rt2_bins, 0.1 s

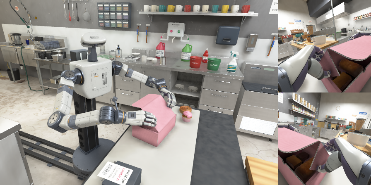R 693 -150 996, 17 69 -70, 78 34 52, 72, tips 15 3 125, 21 90 126, 4 90 126, -12 91 122, -27 91 108. L 668 70 995, 31 -65 -70, -84 16 -52, 52, tips 14 -14 124, 21 -81 126, 4 -80 125, -12 -76 122, -28 -77 109. Camera 1129 -774 1484, -57 72 -39, 77 63 3

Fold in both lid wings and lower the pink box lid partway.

0 128 125 138 123 133 126 0 128 127 128 128 128 128 128 128 128 128 129 128 128 128 128 128 129 128 128 128 128 92 128 129 128 128 127 128 128 126 128 128 125 128 128 126 128
